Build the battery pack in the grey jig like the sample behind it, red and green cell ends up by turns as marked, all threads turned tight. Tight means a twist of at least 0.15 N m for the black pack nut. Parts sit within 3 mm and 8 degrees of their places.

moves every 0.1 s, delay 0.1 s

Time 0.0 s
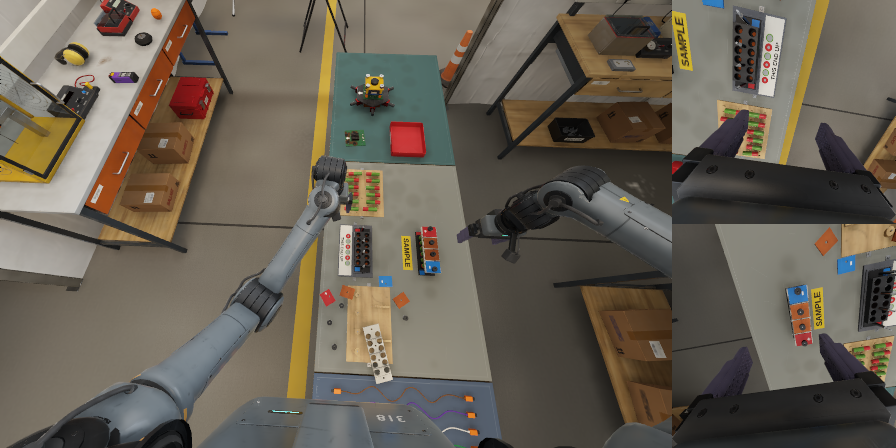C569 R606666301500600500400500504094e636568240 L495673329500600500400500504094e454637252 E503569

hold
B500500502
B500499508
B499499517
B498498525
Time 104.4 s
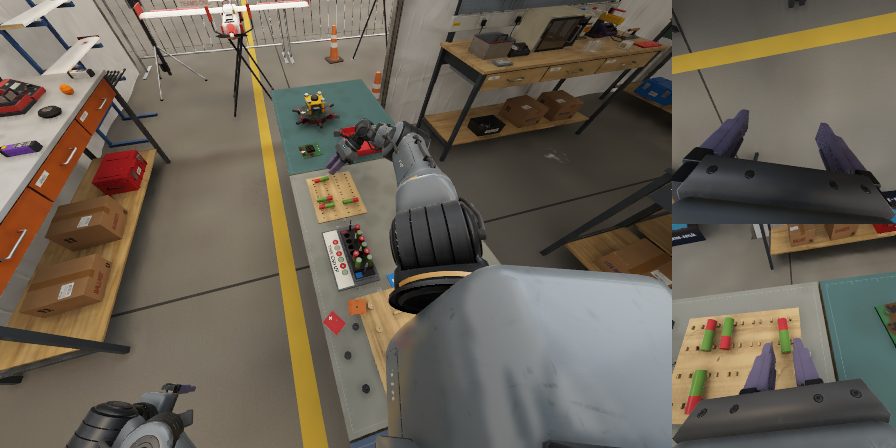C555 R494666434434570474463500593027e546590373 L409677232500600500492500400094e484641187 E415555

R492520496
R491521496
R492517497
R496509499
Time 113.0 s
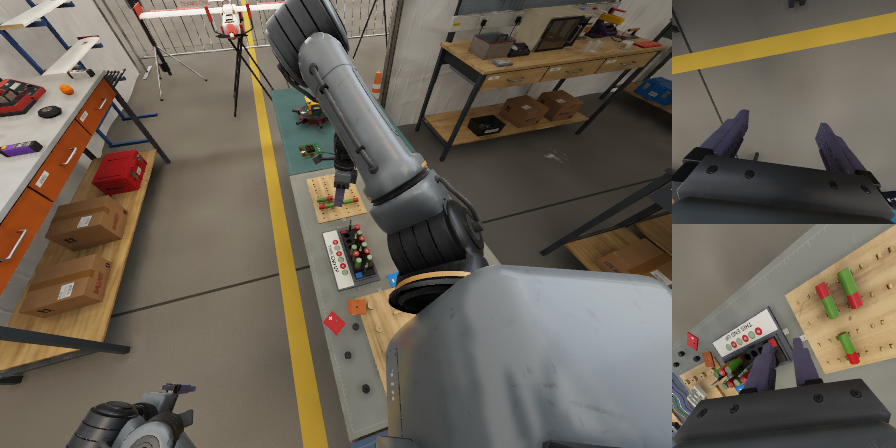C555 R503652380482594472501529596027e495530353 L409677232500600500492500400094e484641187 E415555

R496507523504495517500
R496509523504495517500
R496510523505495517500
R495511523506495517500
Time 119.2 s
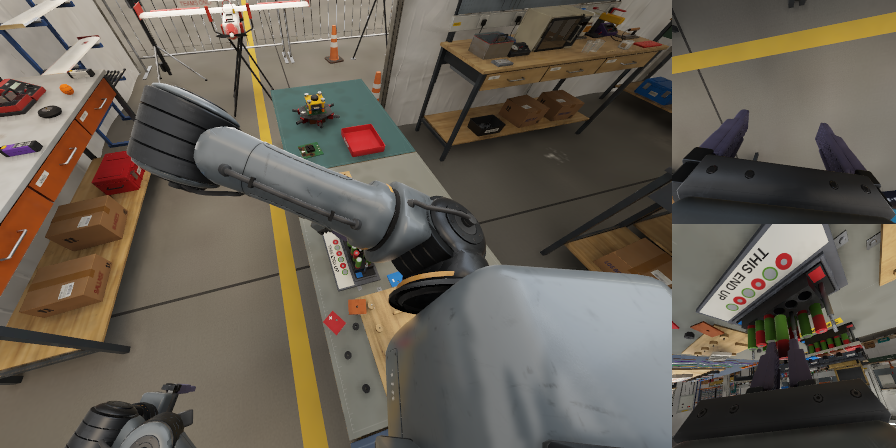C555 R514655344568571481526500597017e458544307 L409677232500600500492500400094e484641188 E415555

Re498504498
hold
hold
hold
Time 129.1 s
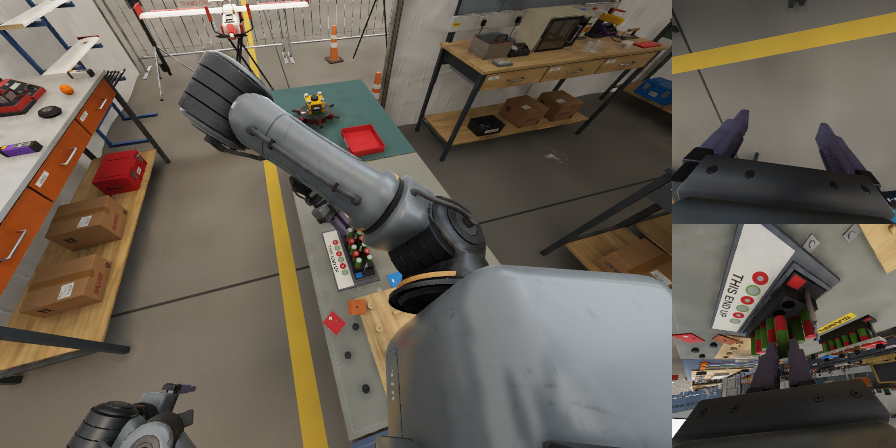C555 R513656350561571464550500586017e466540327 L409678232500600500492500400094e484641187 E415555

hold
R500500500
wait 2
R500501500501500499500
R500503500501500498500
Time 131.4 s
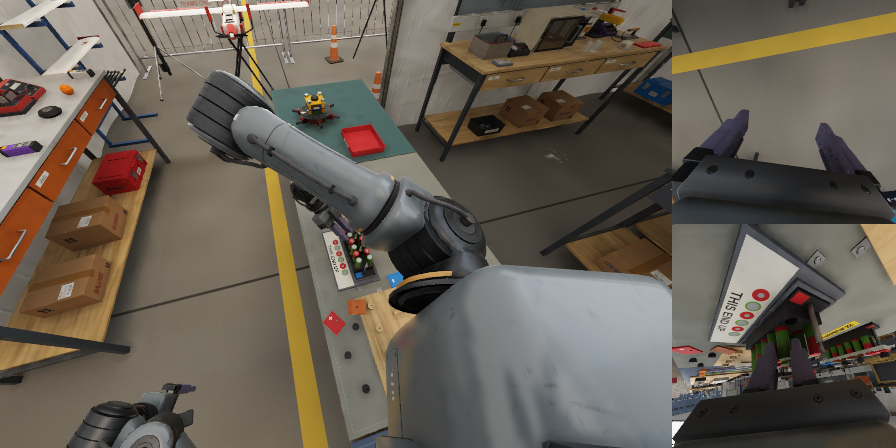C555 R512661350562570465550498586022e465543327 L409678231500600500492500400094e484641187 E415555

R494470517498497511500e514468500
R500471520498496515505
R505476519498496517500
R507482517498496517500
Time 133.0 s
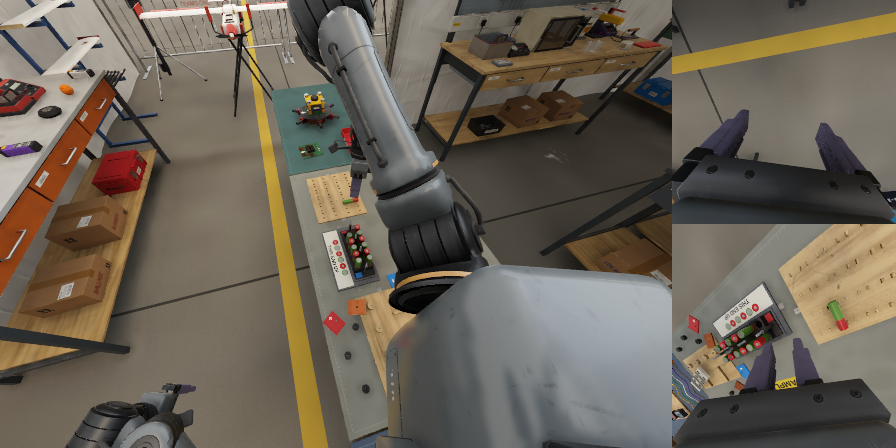C555 R518643381487595472505529596027e502522352 L409677232500600500492500400094e484641187 E415555

R507510518504495517500
R507512518505495517500
R506515519505495517500
R506518518505495517500e532534524
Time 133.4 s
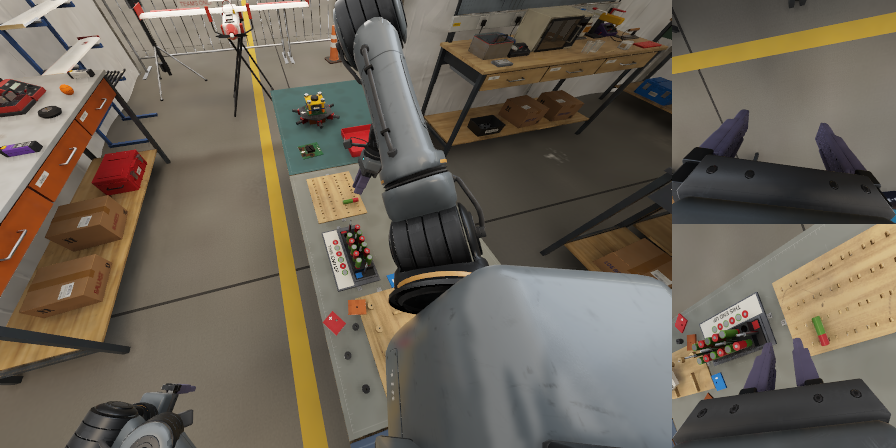C555 R521649390463589476488522597027e521532365 L409677232500600500492500400094e484641187 E415555

R506521518506495517500e530540522
R507524518506496517500
R507526518506496517500
R506524515505496514500
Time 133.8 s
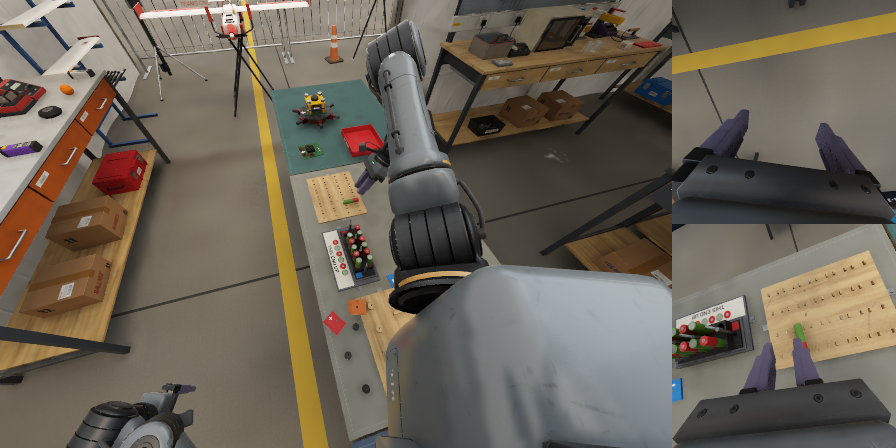C555 R524658398442579479477509597027e536552374 L409677232500600500492500400094e484641187 E415555

R504518510504497510500
R502511507503499507500
R501506504
R501503502501500501500
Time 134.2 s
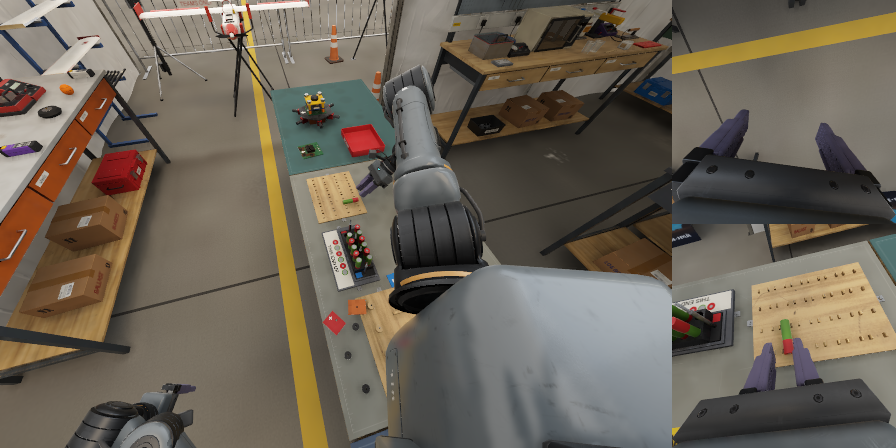C555 R525665402433571480472501596027e542563376 L409677232500600500492500400094e484641188 E415555

hold
hold
hold
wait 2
R496510499
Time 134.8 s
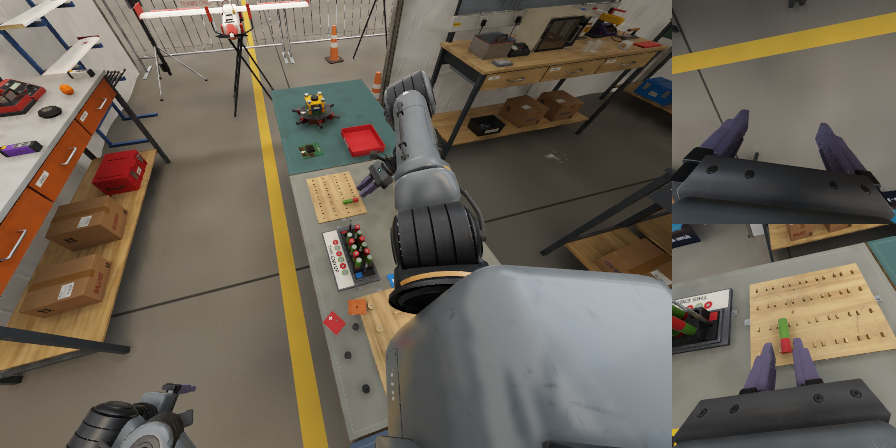C555 R525666403432571481472500596027e543564376 L409677232500600500492500400094e484641187 E415555

R492520498500501500500
R492521497
R493516498
R496508499
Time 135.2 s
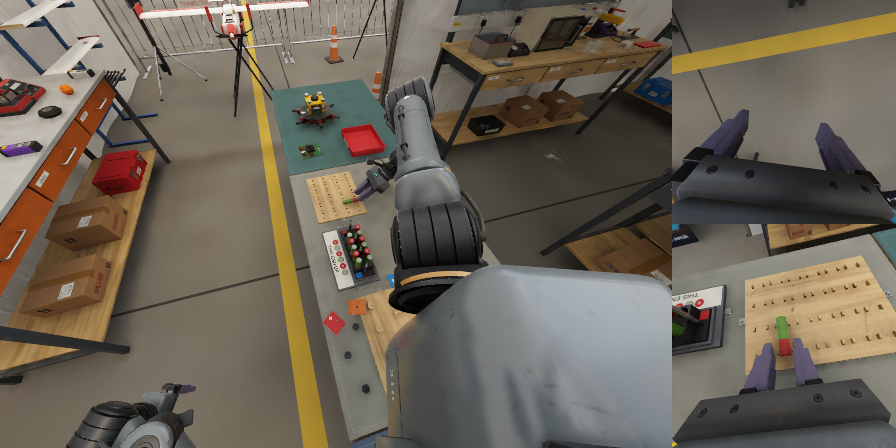C555 R523673402432571481473500596027e544568376 L409677231500600500492500400094e484641187 E415555

R498502500
hold
R500500500500500500473
hold
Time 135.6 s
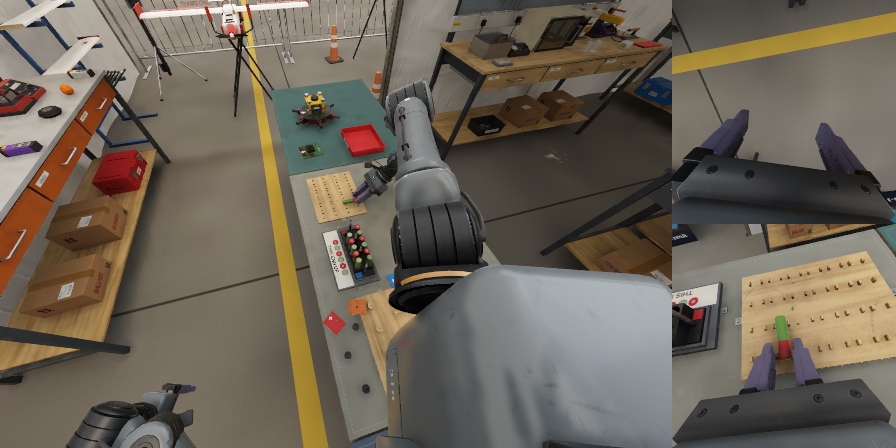C555 R522674402432571481473500596027e544568376 L409677232500600500492500400094e484641187 E415555

hold
hold
hold
hold
hold
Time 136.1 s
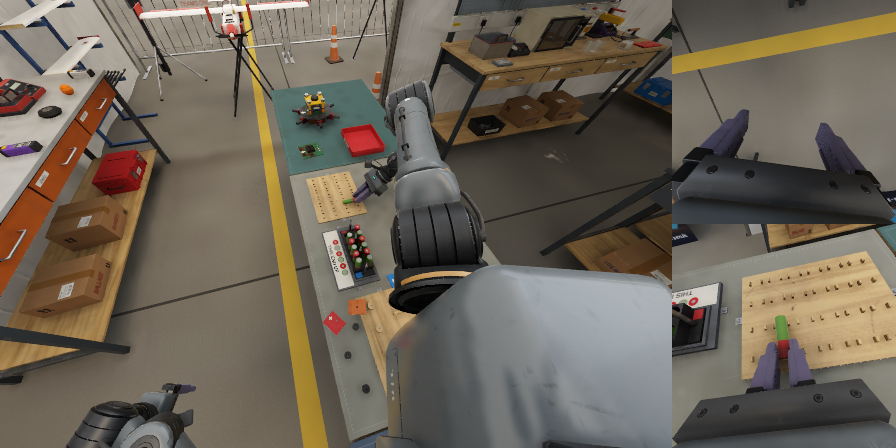C555 R522674402432571481473500596017e544568376 L409677232500600500492500400094e484641187 E415555

hold
R500488500
R500475499499500498500
R498467495497501493500e478462497
R495466490495503489500
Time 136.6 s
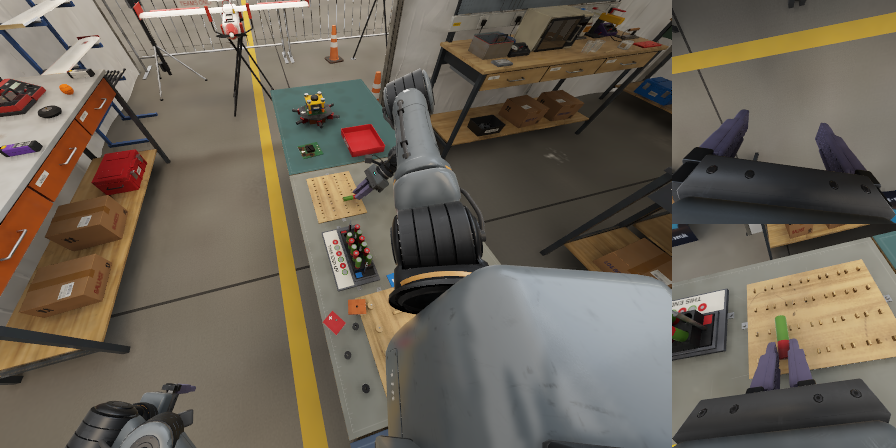C555 R522665401435574481474503597017e539558375 L409677232500600500492500400094e484641188 E415555

R494472486494504486500
R494479484494504484500
R495483484494504484500
R495485484494504484500
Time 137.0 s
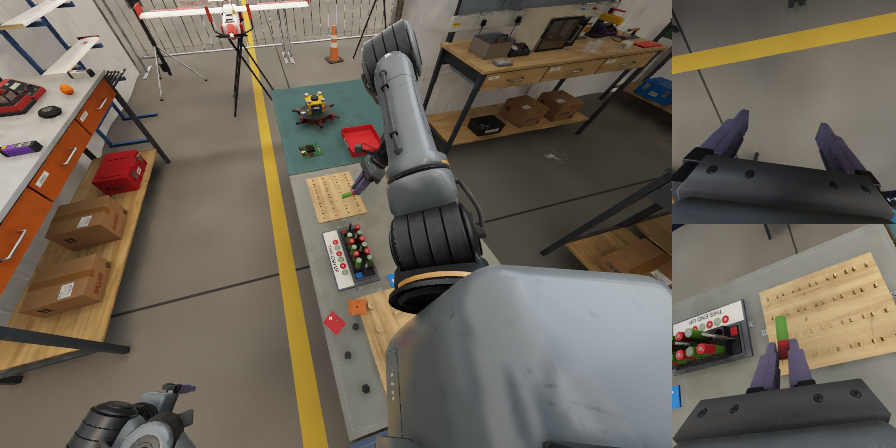C555 R519655394452585478483516597017e524540369 L409677232500600500492500400094e484641187 E415555

R495488484494505483500
R494490484495505483500
R495490484496505484500
R495491485496505484500
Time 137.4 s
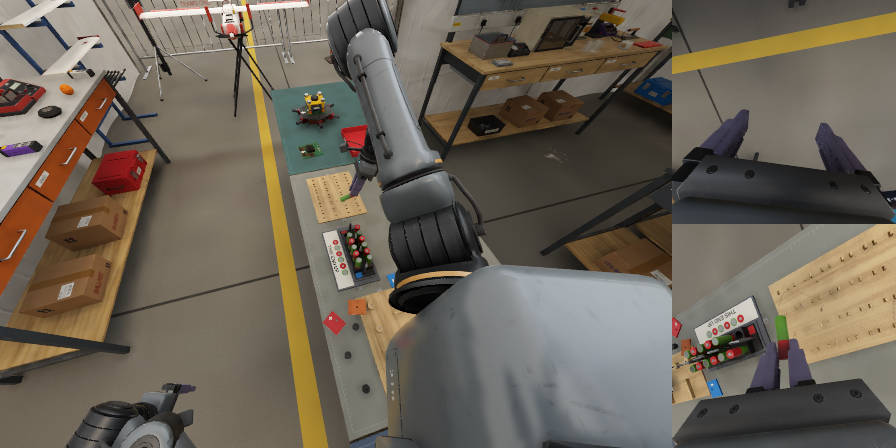C555 R517650387473593474496526597017e509530360 L409677232500600500492500400094e484641187 E415555

R495492485496505483500
R495493485497505483500
R496494484497506484500
R496494484498506484500
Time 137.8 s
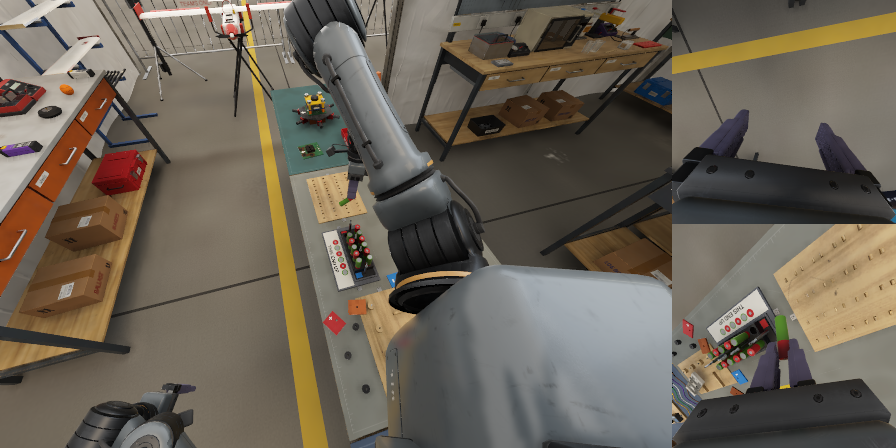C555 R515647380494595471511530595017e496526350 L409677232500600500492500400094e484641187 E415555

R495494485498505483500e476495478
R495495485498505483500
R495496485499505483500
R495497485499505483500
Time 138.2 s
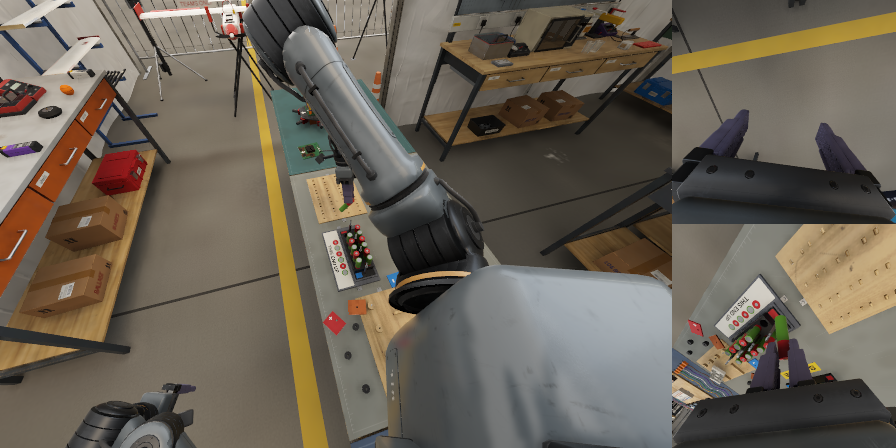C555 R513645373517593468526527593017e485525341 L409678232500600500492500400094e484641187 E415555

R495498485500505483500
R495499485500505483500
R495501484500505483500
R495502485501505483500
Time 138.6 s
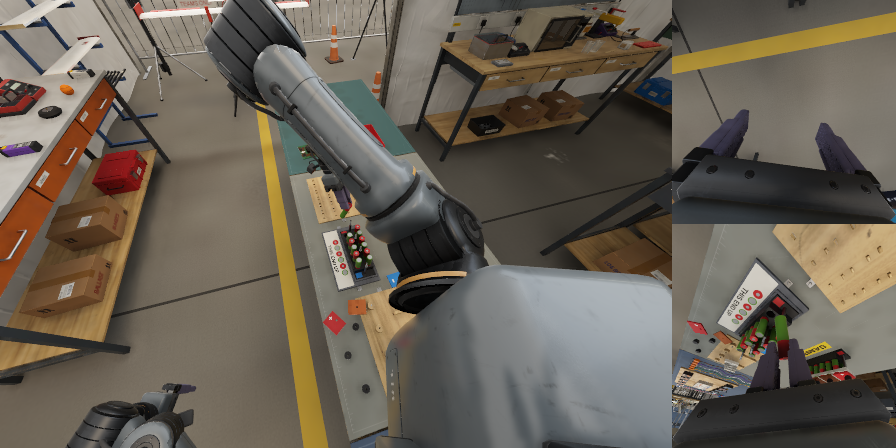C555 R511645366538586466540518590017e476529332 L409678232500600500492500400094e484641187 E415555

R495504485501505483500
R495507485501504484500
R498513485501504485500
R501518485502503487500
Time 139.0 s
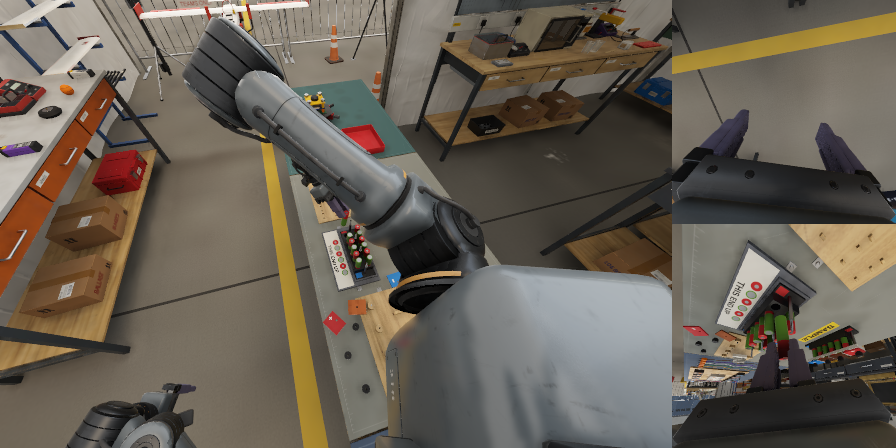C555 R509648360556575465549505587017e469536328 L409678232500600500492500400094e484641187 E415555

R504519488501502492500
R505518493500501497500
R505512497
R503505499
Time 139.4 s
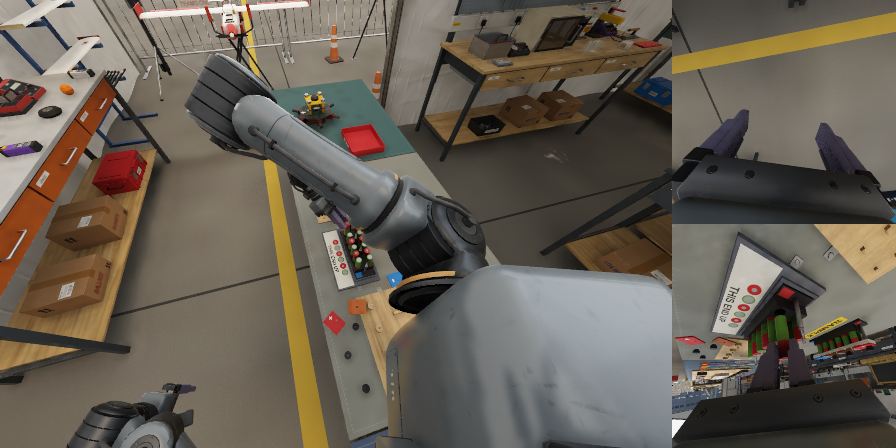C555 R511656356561571464551500586017e466542329 L409678232500600500492500400094e484641188 E415555

hold
R500501500
hold
hold
